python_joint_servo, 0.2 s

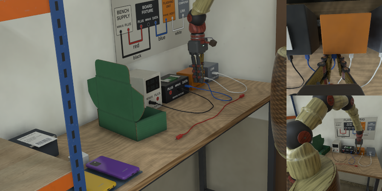R joints -1 52 27 61 0 42 -22, 726 13 58, -4 0 -100, 40 -92 -1, 16. Torso joints 375. Camera -880 1121 617, 85 -43 -31, -47 -88 -7
arm.servo_j([-0.020, 0.902, 0.474, 1.063, 0.001, 0.735, -0.390])
arm.gripper.move(0.016)
torso.move(0.375)

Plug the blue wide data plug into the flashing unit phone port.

arm.servo_j([-0.019, 0.893, 0.479, 1.067, 0.015, 0.708, -0.401])
arm.gripper.move(0.000)
